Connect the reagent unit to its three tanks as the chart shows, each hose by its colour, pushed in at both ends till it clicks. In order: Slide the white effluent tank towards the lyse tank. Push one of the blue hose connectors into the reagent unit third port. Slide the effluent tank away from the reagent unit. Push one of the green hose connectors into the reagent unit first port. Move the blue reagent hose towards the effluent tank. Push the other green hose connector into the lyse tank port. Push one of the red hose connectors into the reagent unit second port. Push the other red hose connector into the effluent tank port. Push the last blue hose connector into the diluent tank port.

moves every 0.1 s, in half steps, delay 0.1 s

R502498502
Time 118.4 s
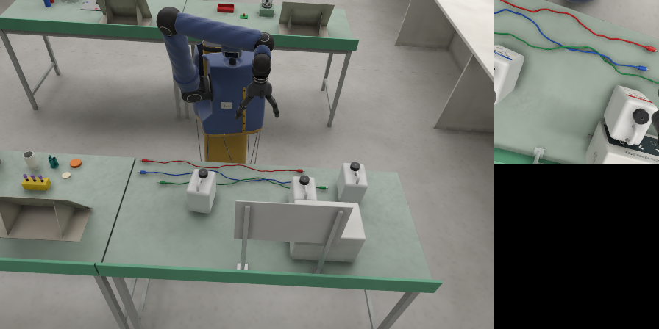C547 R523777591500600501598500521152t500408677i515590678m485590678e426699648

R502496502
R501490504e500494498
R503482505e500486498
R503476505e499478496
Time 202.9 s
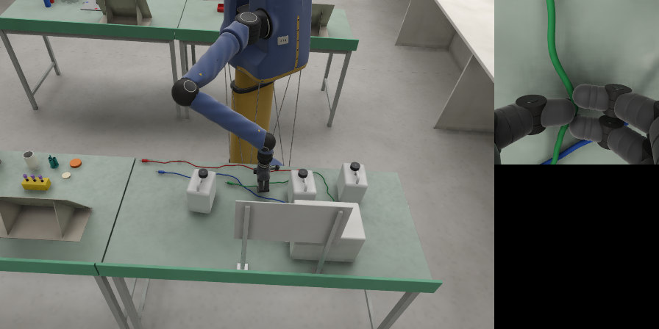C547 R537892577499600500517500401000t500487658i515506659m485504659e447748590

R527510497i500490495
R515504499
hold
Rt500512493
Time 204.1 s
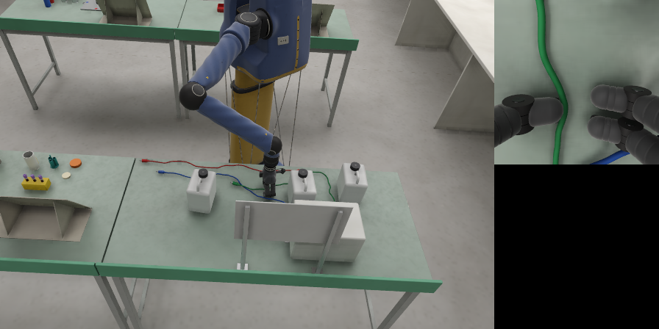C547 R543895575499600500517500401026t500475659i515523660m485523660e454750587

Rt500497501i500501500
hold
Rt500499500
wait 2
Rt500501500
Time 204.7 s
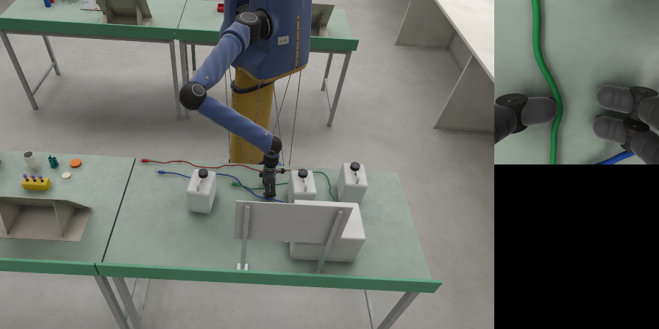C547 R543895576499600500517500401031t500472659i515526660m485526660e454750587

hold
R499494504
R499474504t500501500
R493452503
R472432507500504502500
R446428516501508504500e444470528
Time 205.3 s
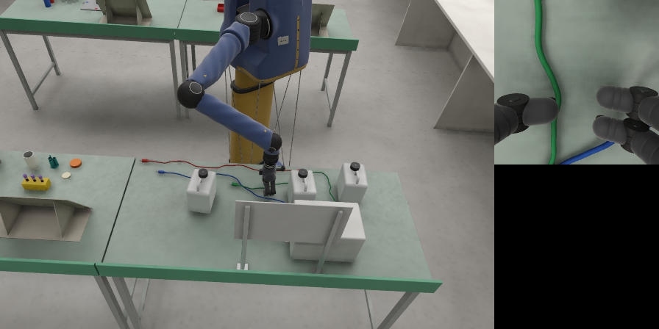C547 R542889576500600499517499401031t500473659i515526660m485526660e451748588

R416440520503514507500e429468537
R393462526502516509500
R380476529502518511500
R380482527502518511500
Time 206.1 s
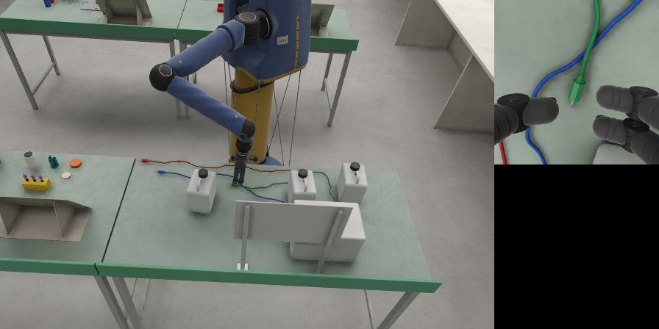C547 R501877584490600502497501400030t500473659i515526660m485526660e418741609

R474502507
R493498505500500502500
hold
hold
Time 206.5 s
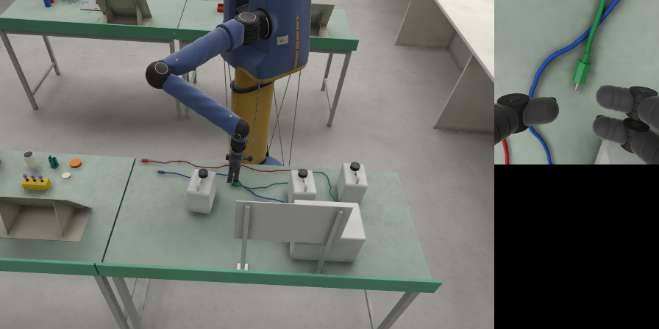C547 R497877585490599502497502400030t500473659i515526660m485526660e416742612

hold
hold
R499498504
R499498504
R499498504
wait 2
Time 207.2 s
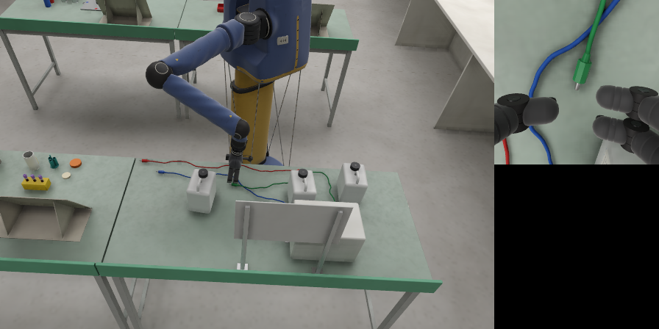C547 R497877585490599502497502400030t500473659i515526660m485526660e416742612

R510508500500502500500
R519522496498504500500
R526544493498508498500e530508473
R525556495499510496500e532510474
R519554498
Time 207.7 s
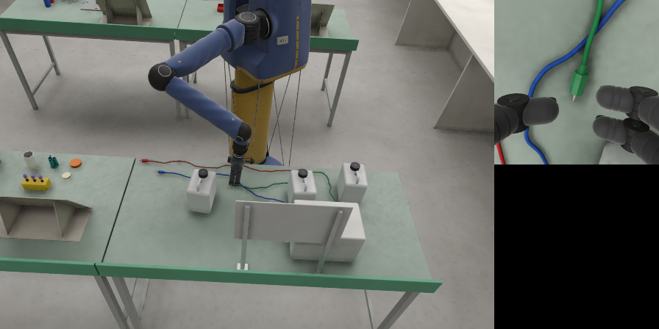C547 R501884583490600502493502400030t500473659i515526660m485526660e422743606

R508546502
R502532502
R499522504
R502512502498502498500
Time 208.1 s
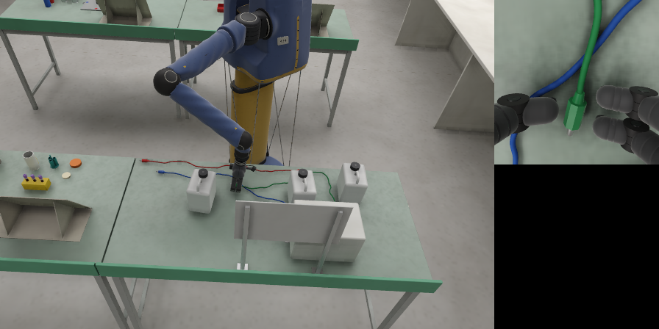C547 R503893583491600502491502400030t500473659i515526660m485526660e425745604

R502508502
hold
hold
Rt500504500i500497501m500496500
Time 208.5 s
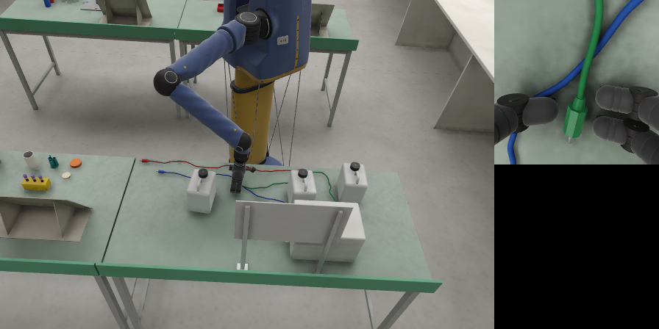C547 R503895583492600502490501400030t500473658i515525659m485526660e425746604

Rt500505500i500496501m500495500
Rt500499500i500496501m500495500
Rt500499500i500496501m500495500
Rt500498500i500496501m500495500
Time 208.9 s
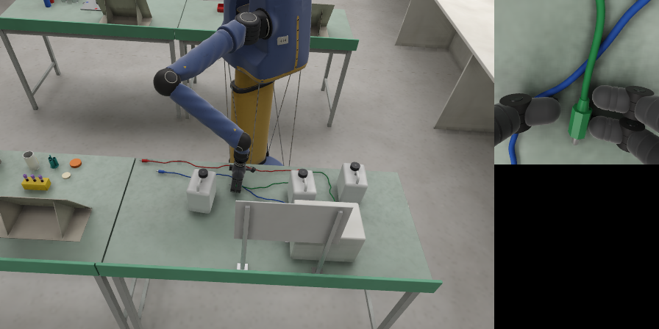C547 R503895583492600502490502400025t500474658i515522659m485521660e425746604

Ri500496501m500495500
Ri500496501m500495500
Ri500496501m500495500
Ri500496501m500495500
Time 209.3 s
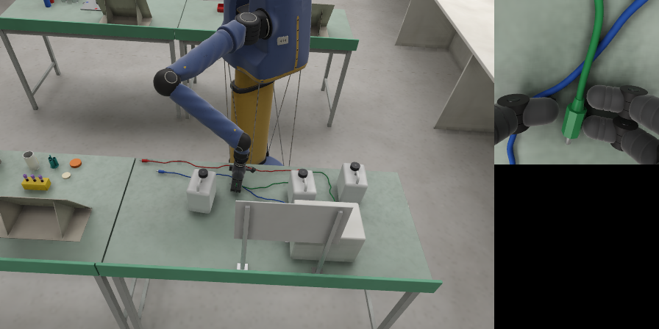C547 R503895583493600502490501400021t500473658i515517659m485516660e425746604

Ri500496501m500495500
Ri500496501m500495500
Ri500496501m500495500
Ri500496501m500495500
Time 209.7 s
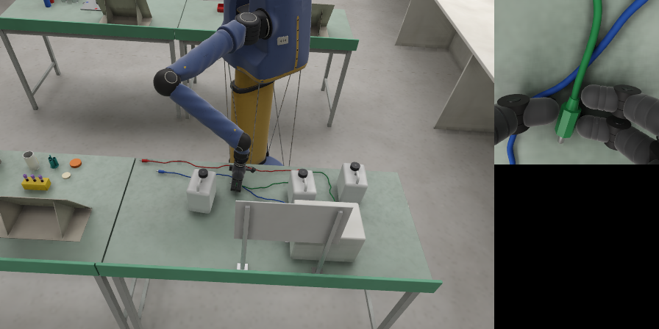C547 R503895583492600502490501400015t500473658i515512659m485510660e425746604

Ri500496501m500500499
Ri500496501
Ri500496501m500501500
Rt500508499i500499499m500496499
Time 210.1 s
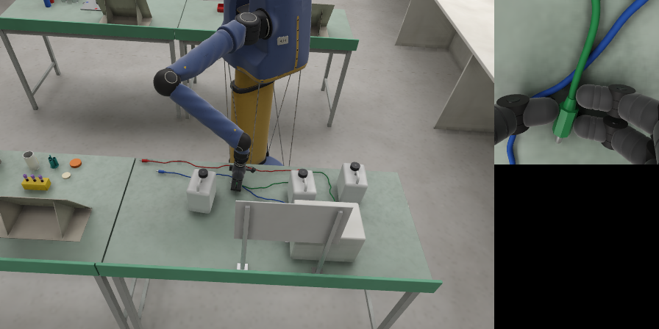C547 R503895583492600502490501401013t500473658i515508659m485509660e425746604

Rt500516495i500494496m500490495
Rt500522490i500488492m500484491
Rt500523488i500485491m500483490
R500502502m500482490
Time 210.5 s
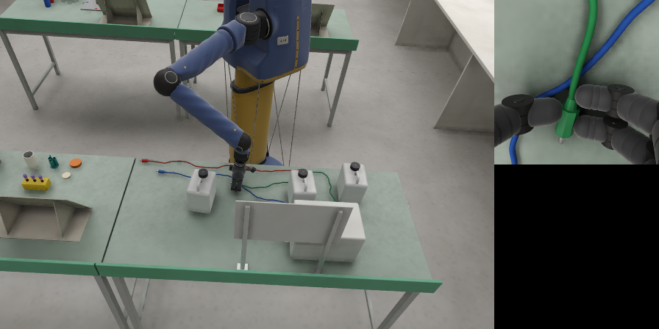C547 R503895583492600502490501401008t500477658i515508659m485508660e425746604

hold
hold
R502480502498494500500t500522488
R507454504498490500500
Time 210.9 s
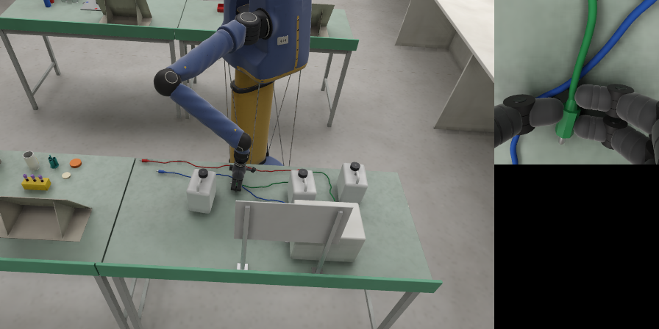C547 R503895583492600502490502400007t500478658i515508659m485508660e425746604

R521426506497484495500t500521489i500485492m500482490
R539408508496478491500t500517491i500487493m500484491
R559402510493476484500t500519490i500485492m500482490
R577408511490476480500t500521488i500483491m500481489e478478520
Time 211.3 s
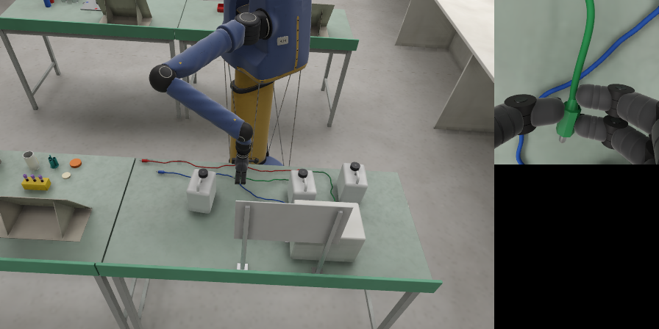C547 R511877584499600498506498400008t500478659i515508660m485509661e418742609

R589418514488480477500t500522487i500483490m500480488
R598426511487482473500t500523487i500483489
R600434512485484473500
R601438514484488470500m500480488
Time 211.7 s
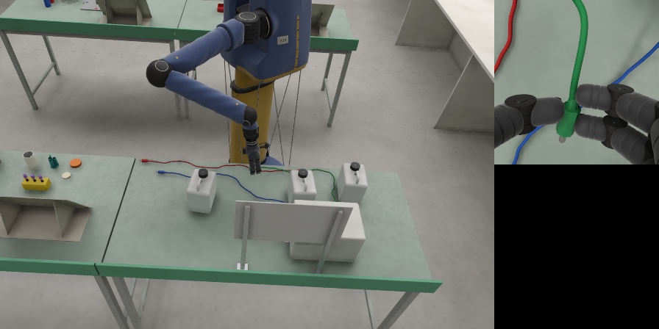C547 R528863585515598491517488402007t500478659i515508661m485508661e416739611

R605440515484492470500
R605442515486496469500
R606444511486498467500
R608448509486502467500e505500495
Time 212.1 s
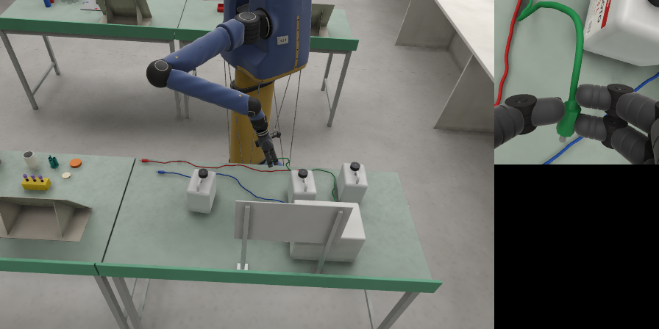C547 R550851588535592481518474405007t500478659i515508661m485508661e417739610

R611452508487504465500e512500490
R613454504489508463500e517504485
R611458504493510464500e524516482
R614460502493510462500e529518477
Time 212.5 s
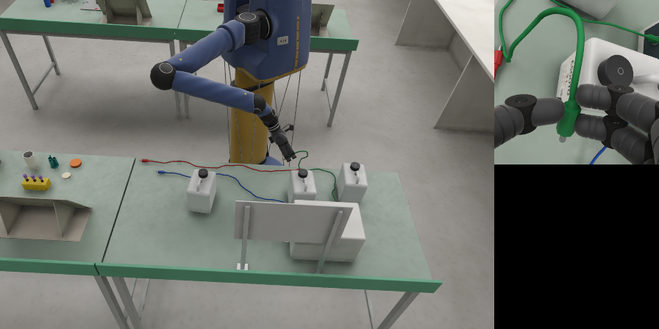C547 R576840588556578472505463407007t500479659i515508661m485508662e424740604

R612466500496510460500e533524476
R613466498496512460500
R613468498498512459500
R615470498500512459500
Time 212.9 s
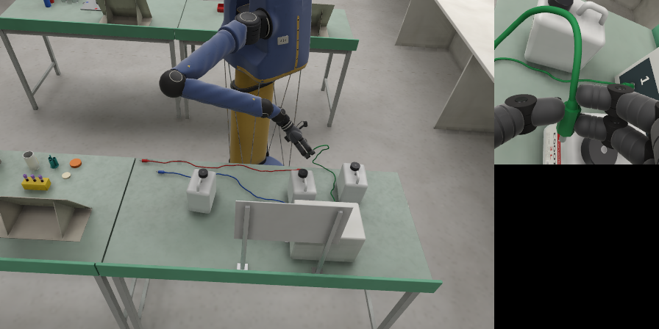C547 R598834588570563466490462408007t500479659i515508661m485509662e432743599

R615476496500510459500
R617478495500510459500e581564463
R617482495500508457500e586572466
R617484495498506459500e591582471
